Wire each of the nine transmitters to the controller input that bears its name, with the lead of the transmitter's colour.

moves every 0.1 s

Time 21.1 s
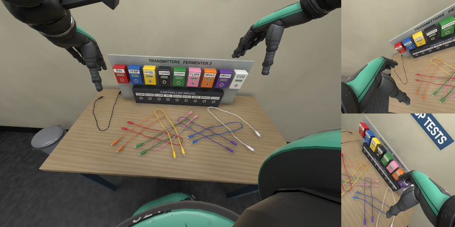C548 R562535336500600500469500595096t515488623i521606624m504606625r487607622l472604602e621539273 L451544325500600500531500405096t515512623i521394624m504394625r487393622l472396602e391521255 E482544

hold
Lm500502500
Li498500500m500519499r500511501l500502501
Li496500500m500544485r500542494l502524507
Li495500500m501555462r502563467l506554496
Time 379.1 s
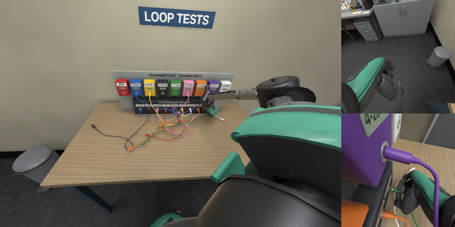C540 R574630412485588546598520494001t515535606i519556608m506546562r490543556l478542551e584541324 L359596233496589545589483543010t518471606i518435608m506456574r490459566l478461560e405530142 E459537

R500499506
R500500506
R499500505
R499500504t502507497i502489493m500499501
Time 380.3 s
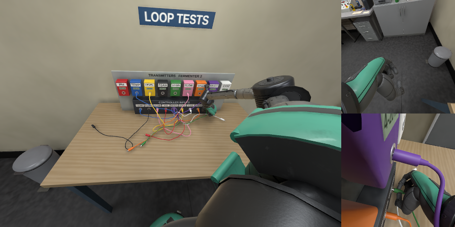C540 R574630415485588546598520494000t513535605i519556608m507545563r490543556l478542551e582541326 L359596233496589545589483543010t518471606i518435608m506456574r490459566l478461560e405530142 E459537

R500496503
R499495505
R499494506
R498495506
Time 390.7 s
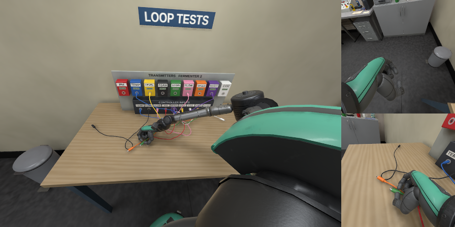C540 R468639348472588461417498556001t518534607i519556607m507543572r490540563l480539557e570555329 L359596233496589545589482543010t518471606i518435608m506456574r490459566l478461560e405530142 E459537

Rt502518488i503484490m500500497r500500497l500500498
Rt502519488i503485491m500500497r500500497l500500498
Rt502520487i503486492m500500497r500500497l500500498
Rt502520486i503487493m500500497r500500497l500500498
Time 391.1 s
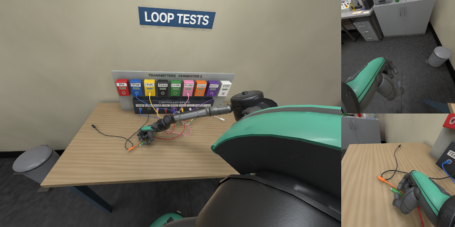C540 R468639347472588461417499555001t518533608i519554606m507543568r491540560l480539554e570555329 L359596233496589545589482543010t518471606i518435608m506456574r490459566l478461560e405530142 E459537

hold
Rm500500497r499501498l499501499
hold
R503505494
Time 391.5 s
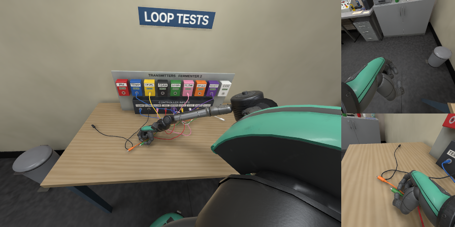C540 R468639347472587460417499555001t518533608i519554606m507543565r490540558l479540552e570555329 L359596233496589545589483543010t518471606i518435608m506456574r490459566l478461560e405530142 E459537

R506503493t502520485i502487494m500501499r500501499l500501500
R508504492
R508505493t502519489i502488495m500501499
R506505494t501509495i500494497
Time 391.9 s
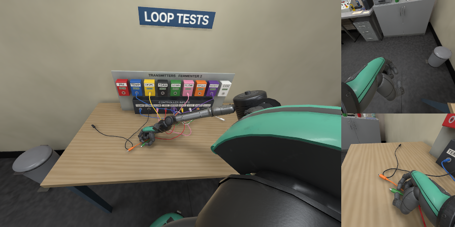C540 R471639346472587460417499555001t518533608i520555607m507544563r490541557l479541551e572555328 L359596233496589545589482543010t518471606i518435608m506456574r490459566l478461560e405530142 E459537

R503506495t500499500i499499499m500499501r500499500
R502506496498500500500t500498500i500500499m500499501l500499500
Rt500497500i500501499
R501505498t500497500i500502499
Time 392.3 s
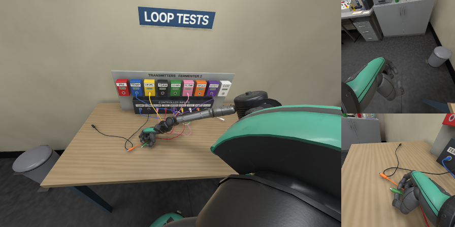C540 R471640345472587459417499556004t518531608i519556606m507544564r491540557l479540551e573555328 L359596233496589545589483543010t518471606i518435608m506456574r490459566l478461560e405530142 E459537

Rt499496500i499504500
Rt499498499i499505501m500500505r500500503l500499503
Rt499500499i499505502m500500506r500499504l500500506
Rt500502499m500500506r499500506l500500507
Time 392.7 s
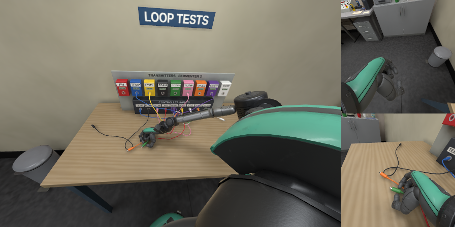C540 R471640345472587459417499556009t517528607i518560606m507543567r491540558l479539552e573555328 L359596233496589545589483543010t518471606i518435608m506456574r490459566l478461560e405530142 E459537

Rm499500505l499501509
Rm499500504r500500503l499501508
Rt500505500i500495501m500500503r500501503l499501504
Rt500505500l500501500
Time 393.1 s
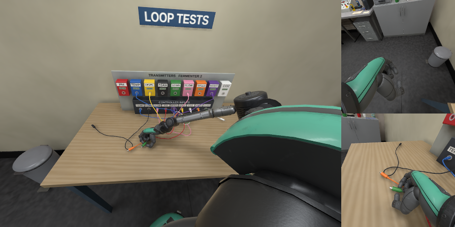C540 R471641344472587459417499556007t518531607i518562608m506543573r490539564l479539561e573555328 L359596233496589545589482543010t518471606i518435608m506456574r490459566l478461560e405530142 E459537

Ri501495500l500500499
Rt500503500i501494500
Rt500503497i501494496l500500499
Rt501510494i502488493m500500497r500500497l500500497
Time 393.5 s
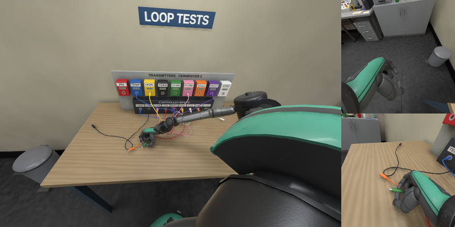C540 R471640344472587459417499556001t517534607i518558609m507543574r490540566l479539560e573555327 L359596233496589545589483543010t518471606i518435608m506456574r490459566l478461560e405530142 E459537

Rt502517489i504482488
Ri503484490m500500497r500500497
Rm500500497r500500497l501500498
Rt502517490i503484490m500500497l501501498
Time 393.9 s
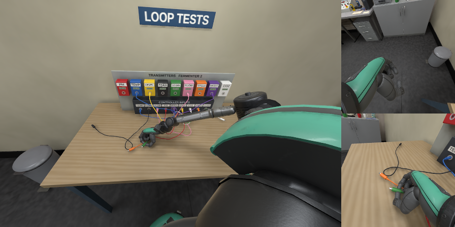C540 R471641344472586458417500555000t518535606i519556607m507543571r490540562l479539557e573556327 L359596233496589545589483543010t518471606i518435608m506456574r490459566l478461560e405530142 E459537

Rm500500497r500500497l500501498
Rm500500497r500500497l500500498
hold
Rm500500497r500501498l500501498
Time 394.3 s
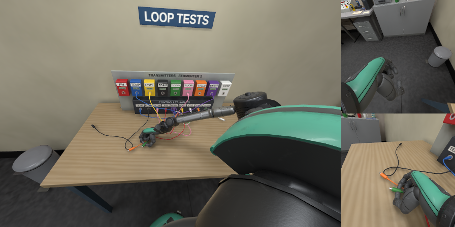C540 R471641344472586458417500555000t518535606i519556607m507543566r490540559l479540554e573556327 L359596233496589545589483543010t518471606i518435608m506456574r490459566l478461560e405530142 E459537

hold
hold
Rm500501499r499501498l500501498
hold
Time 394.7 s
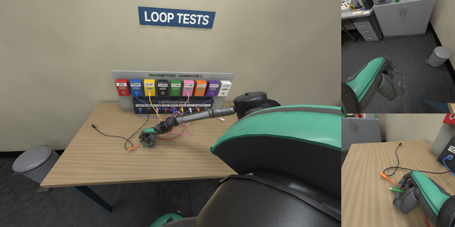C540 R471641344472586458417500556000t518535606i519556607m507543564r490541557l479542552e573556327 L359596233496589545589483543010t518471606i518435608m506456574r490459566l478461560e405530142 E459537

R501499499
R500490501500499499500m500501499r500502499
R499478502499499499500t502515491i503485491
R500463501496500497500t501511494i501489494m500501499l500500499
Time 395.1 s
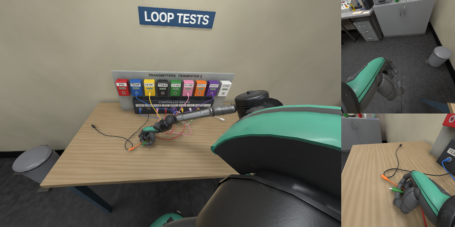C540 R471637345473586457416501555000t518535606i519556607m507545563r490543555l478542551e574554327 L359596233496589545589483543010t518471606i518435608m506456574r490459566l478461560e405530142 E459537

R503454498492502494500t501507496i502492496
R506458497489505491500t501509496i502491496
R508468495488507489500t501511494i500489494
R509477494488509489500t501513493i500488493l500500501
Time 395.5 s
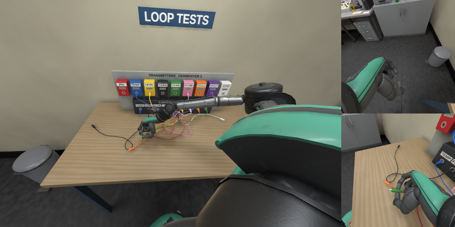C540 R473620343479582447421518559001t517534606i521556608m507545562r490543555l478542550e577546327 L359596233496589545589483543010t518471606i518435608m506456574r490459566l478461560e405530142 E459537

R509483496489510489500t502515492i501487492
R508487497490511489500t502516491i502485491e501490501
R508489498491512488500i503486492
R509490499492512488500t502511495i502490495l501500499
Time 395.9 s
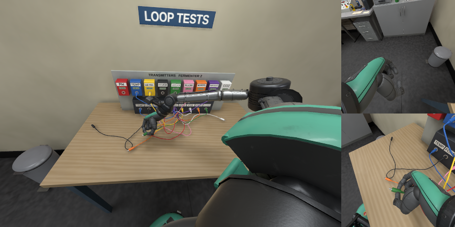C540 R477614341482578440434536566001t517535606i519556607m507545562r490543555l478542551e579542327 L359596233496589545589483543010t518471606i518435608m506456574r490459566l478461560e405530142 E459537

R509492500493512489500t501508496i501492496
R509493501494513489500
R509494503495514489500
R508495504496514489500l500500501
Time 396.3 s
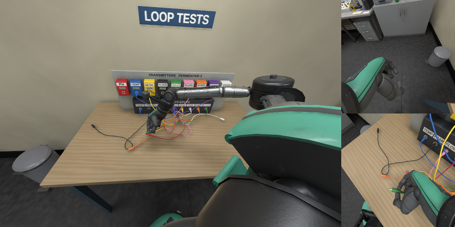C540 R481610342482574435457553573001t517534607i519556608m507545562r490543555l478542550e579541327 L359596233496589545589483543010t518471606i518435608m506456574r490459566l478461560e405530142 E459537

R508496505497514489500
R508496506498515489500
R509496507498515490500
R509496507499515491500
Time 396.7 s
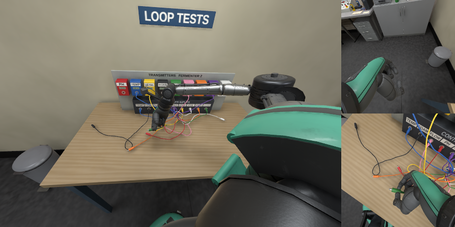C540 R485609344479575437483561577002t517534607i519556608m507545562r490543555l478542551e579540327 L359596233496589545589483543010t518471606i518435608m506456574r490459566l478461560e405530142 E459537

R509496508500515491500
R508496509501516491500
R508497510501516491500
R509497510502516491500
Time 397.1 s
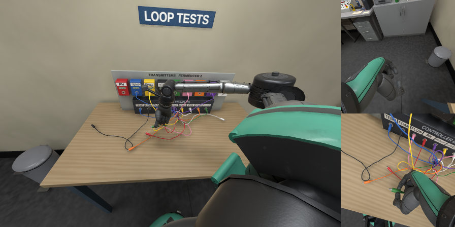C540 R488607348475578442509561579002t517534607i519556608m507545562r490543555l478542551e578539328 L359596233496589545589483543010t518471606i518435608m506456574r490459566l478461560e405530142 E459537

R509496511502516492500
R509496512503516492500
R509496512504516493500
R509496512504517493500
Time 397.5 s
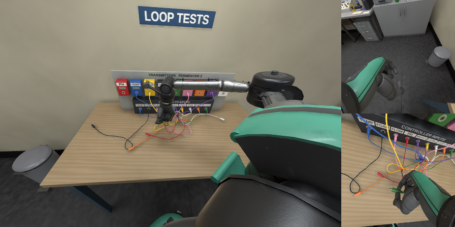C540 R491606353472582451531556577002t517534607i519556608m507545562r490543555l478542551e577538328 L359596233496589545589483543010t518471606i518435608m506456574r490459566l478461560e405530142 E459537

R510495513504517493500
R509495513505516494500e496496502
R509495514506516494500e496496502
R509494514506517495500e496496502
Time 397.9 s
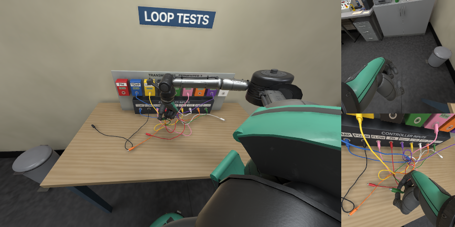C540 R495604359469589466556546569002t517534607i519556608m507545562r490543555l478542551e576537329 L359596233496589545589483543010t518471606i518435608m506456574r490459566l478461560e405530142 E459537

R510494514506517495500
R510494514507516495500
R510493514507516495500
R510493514508516496500
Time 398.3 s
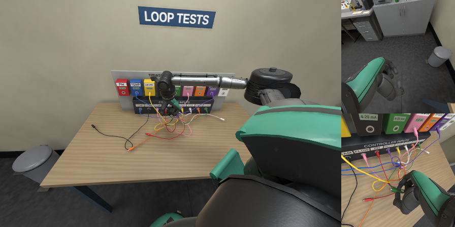C540 R500602366468593482574536557001t517534606i519556608m507545562r490543555l478542551e575536329 L359596233496589545589483543010t518471606i518435608m506456574r490459566l478461560e405530142 E459537

R510493515508516497500
R509493515508516497500
R510492515508516497500
R510492515509516497500
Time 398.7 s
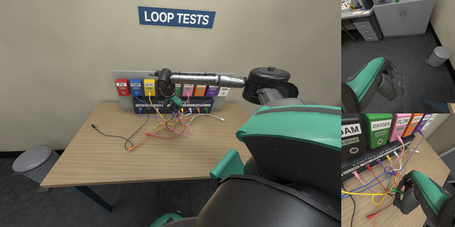C540 R504599373471596501587527541001t517534606i519556608m507545562r490543555l478542551e574536330 L359596233496589545589483543010t518471606i518435608m506456574r490459566l478461560e405530142 E459537

R510492516509516497500
R510492516509516497500
R511492517510516497500
R511493518510515498500
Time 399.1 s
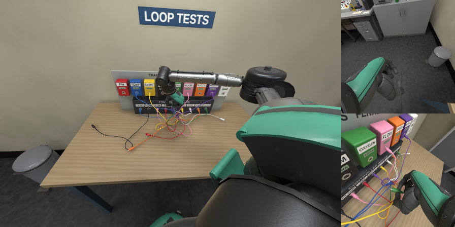C540 R508596380476595517595520525001t517534606i519556608m507545562r490543555l478542551e572536331 L359596233496589545589483543010t518471606i518435608m506456574r490459566l478461560e405530142 E459537

R512494519510515498500
R511495520509513498500e495497502
R510497521508511499500
R508500520506507499500
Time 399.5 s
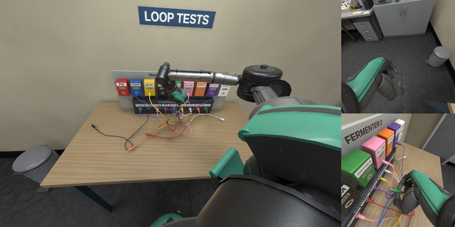C540 R513593390484592536599515506001t517534606i519556608m507545562r490543555l478542551e569535332 L359596233496589545589483543010t518471606i518435608m506456574r490459566l478461560e405530142 E459537

R506502517503504499500
R503501510
hold
R501500500501500500500
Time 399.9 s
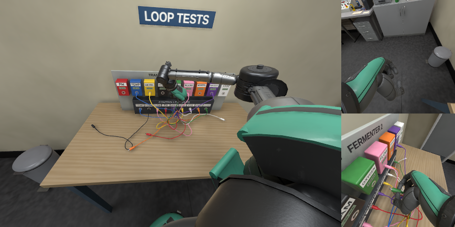C540 R515594394486591539599514503001t517534606i519556608m507545562r490543555l478542551e568536332 L359596233496589545589483543010t518471606i518435608m506456574r490459566l478461560e405530142 E459537

hold
hold
Rt500508496i502491495
R500500501
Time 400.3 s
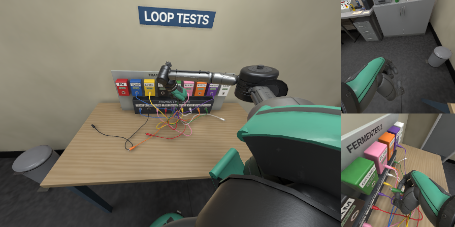C540 R515594395486591540599514503001t517534606i519556608m507545562r490543555l478542551e568536332 L359596233496589545589483543010t518471606i518435608m506456574r490459566l478461560e405530142 E459537

R499501506
R499503513
R499504518
R498504520
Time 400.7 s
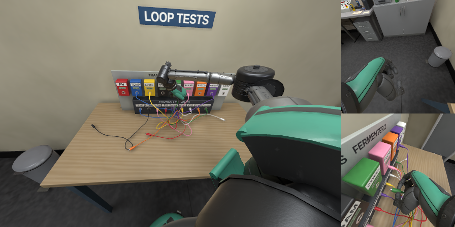C540 R515595398486591539599514503001t516534606i519556608m507545562r490543555l478542551e565536333 L359596233496589545589483543010t518471606i518435608m506456574r490459566l478461560e405530142 E459537

R498503517
R499502511t500509495i501491494
R500501505t500508496i501491495
hold
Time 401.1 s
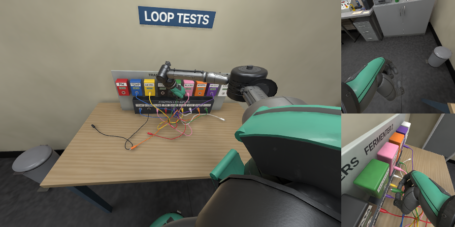C540 R514596404486591539599514503001t516534606i519556608m507545562r490543555l478542551e562537334 L359596233496589545589483543010t518471606i518435608m506456574r490459566l478461560e405530142 E459537

R500500500t501508496
hold
R500500501500501500500
R500500502501504500500
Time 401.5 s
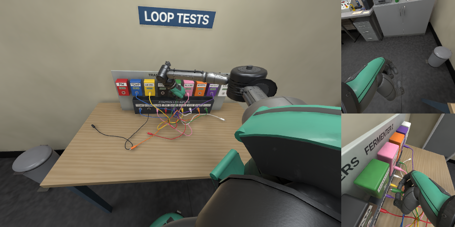C540 R514597404486591539599514503001t516534606i519556608m507545562r490543555l478542551e562537334 L359596233496589545589483543010t518471606i518435608m506456574r490459566l478461560e405530142 E459537

R500501504503506500500
R500501506503506500500
R499501507
R499500507
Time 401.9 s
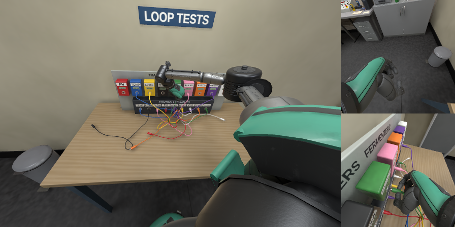C540 R514597407489590543599514496001t516534606i519556608m507545562r490543555l478542551e558538335 L359596233496589545589483543010t518471606i518435608m506456574r490459566l478461560e405530142 E459537

R500500506500501500500
R500499506
R499499506
Rt501510495i502490493
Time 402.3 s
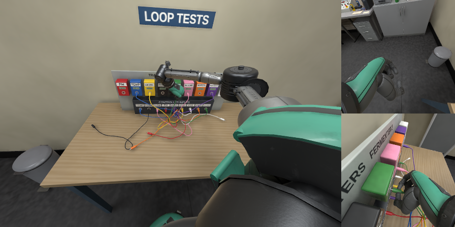C540 R514597409490590543599514495001t515534606i519556608m507545562r490543555l478542551e556538336 L359596233496589545589483543010t518471606i518435608m506456574r490459566l478461560e405530142 E459537

R500500503t502512494i502488492
Rt503513493i503487491
Rt503515492i502485490
Rt504516491i502484489
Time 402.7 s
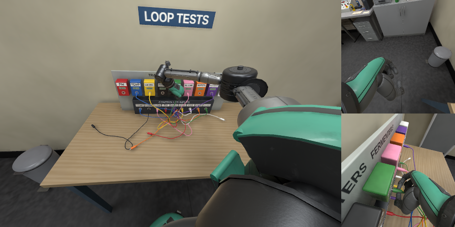C540 R514597410490590543599514495000t514535606i520556608m507545562r490543555l478542551e556538336 L359596233496589545589483543010t518471606i518435608m506456574r490459566l478461560e405530142 E459537

R500499501t505517491
R500498502502500500500i503483488
R500497503503500499500
R500496504
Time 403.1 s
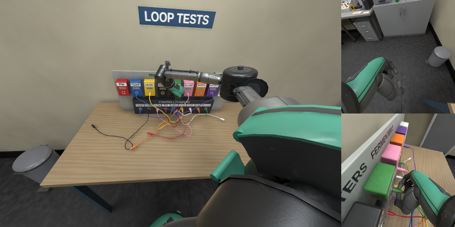C540 R514597410490589545599513495000t514535606i519556608m507545562r490543555l478542551e556538336 L359596233496589545589483543010t518471606i518435608m506456574r490459566l478461560e405530142 E459537

R499496506502500500500
R498496507
R498497506
R498496506
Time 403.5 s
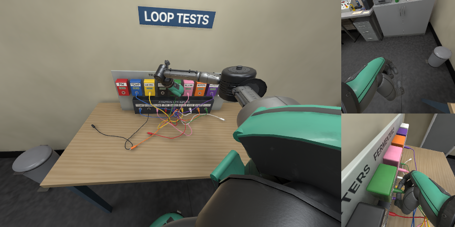C540 R514596411491588546599513495000t514535606i519556608m507545562r490543555l478542551e555538336 L359596233496589545589483543010t518471606i518435608m506456574r490459566l478461560e405530142 E459537

R498496507
hold
hold
hold
R500498502t506512494i503485490e499495501
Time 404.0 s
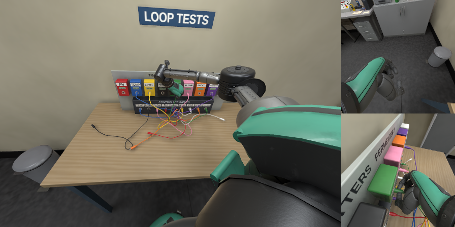C540 R513596412491588546599513495000t513536606i518556608m507545562r490543555l478542551e554538336 L359596233496589545589483543010t518471606i518435608m506456574r490459566l478461560e405530142 E459537

R501500498t506509496i503488492
R501500497t506507497i502490493
R501500496t505506497i502492494
R501499495t503503499i501495496
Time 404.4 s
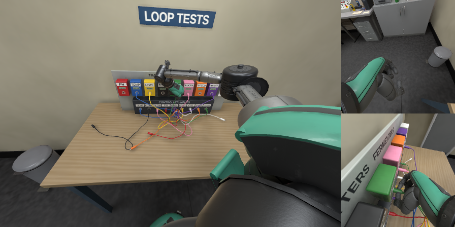C540 R514596410490588547599513496001t516534606i519556608m507545562r490543555l478542551e556537335 L359596233496589545589483543010t518471606i518435608m506456574r490459566l478461560e405530142 E459537

R501499495t502502499i501497498m500499502r500499501l501499501
R501499496t500502499m500499503r500499503l501499502
Rm500499504r500499503l501499503
hold
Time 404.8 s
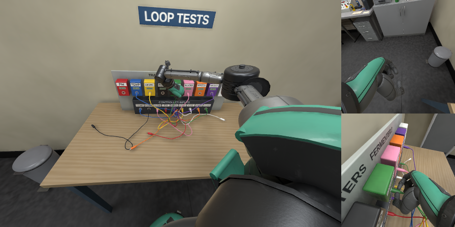C540 R514596409490588547599513496002t518533607i519556608m507544565r490542558l478541553e557537335 L359596233496589545589483543010t518471606i518435608m506456574r490459566l478461560e405530142 E459537

Rt499503498i500496498
Rt499503499i500497499
Rt500501500i500499500
Rt500499500i501500500m500500499
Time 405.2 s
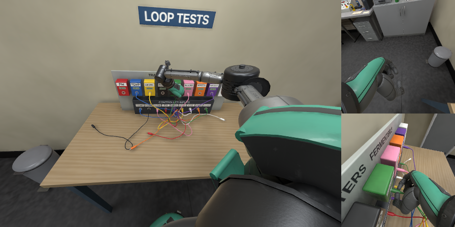C540 R514596409490588547599513496002t518533607i519556608m507544567r490542559l479541554e557537335 L359596233496589545589483543010t518471606i518435608m506456574r490459566l478461560e405530142 E459537

Rt500498500i500502500
Rt500498500i500503500
Rt500497500
Rt500495501i499507500m500500502r500500501
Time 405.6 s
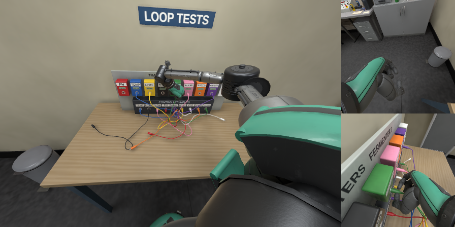C540 R514596409490588547599513495005t518531607i519558608m507544566r490542559l479541554e557537335 L359596233496589545589483543010t518471606i518435608m506456574r490459566l478461560e405530142 E459537

Rt500498499m500500505r500500502l500499502
Rm500500506r500500503l500498503
Rm500500505
R499498499t500501500m500500503r500500502l501499503
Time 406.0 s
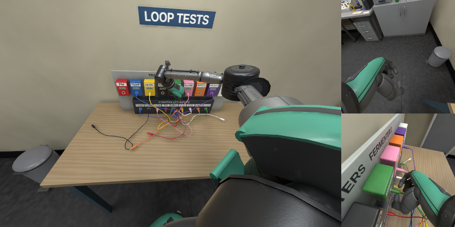C540 R514596409490588547599513496011t518528606i518565608m507544572r490542562l478539557e557537335 L359596233496589545589483543010t518471606i518435608m506456574r490459566l478461560e405530142 E459537

R495492493500499501500m500500502r500500502
R489484488500496502500
R481480485500490502500r500500502l500500501
R474480485500485501500t499499500i499501500r500499501
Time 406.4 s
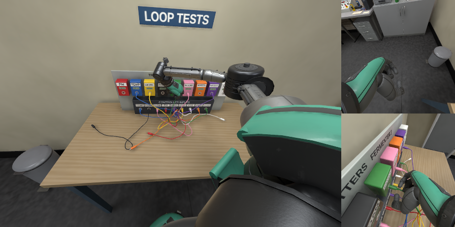C540 R509591405485588546599515502011t518529607i518565608m507544574r490542564l479539559e559535335 L359596233496589545589483543010t518471606i518435608m506456574r490459566l478461560e405530142 E459537

R471483488501482501500r500499501
R470486492502481501500r500499501
R471489494502481501500
R472490494502482500500r500499501
